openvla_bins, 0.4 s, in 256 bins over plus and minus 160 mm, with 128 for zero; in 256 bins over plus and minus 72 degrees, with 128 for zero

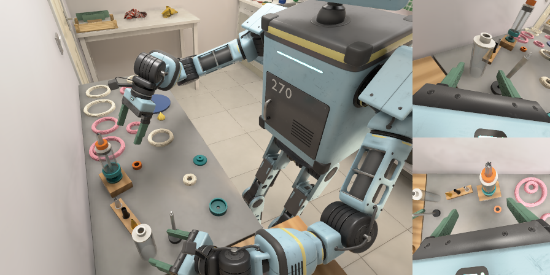R -244 -21 754, -39 86 32, -63 -51 58, 110. L -112 287 625, -84 1 54, 42 -60 68, 74. Base. Camera 699, 0 -76 -65

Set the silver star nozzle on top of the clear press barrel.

128 129 128 128 128 128 255 118 132 137 128 129 131 172 128 128 128
